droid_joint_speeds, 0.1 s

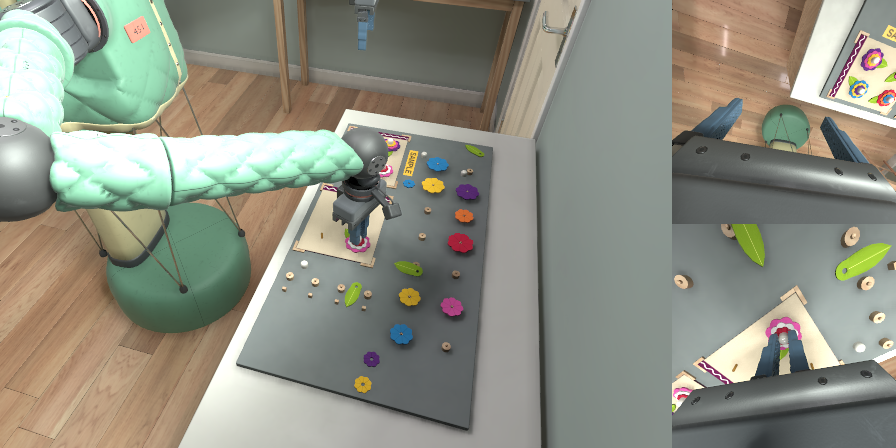R joints 106 58 -120 105 -86 72 71, 752 -374 43, 0 0 -100, -44 -90 0, 13. L joints 94 49 -84 118 -84 96 -110, 667 177 209, 0 0 -100, 0 -100 0, 110. Torso joints 581. Camera 839 -1006 739, -14 68 -72, 98 21 0

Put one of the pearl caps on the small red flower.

[-0.04, -0.02, 0.00, -0.02, -0.01, -0.02, 0.00, 1.00, 0.00, -0.01, 0.00, -0.01, 0.00, 0.00, -0.01, 0.00, -0.002]
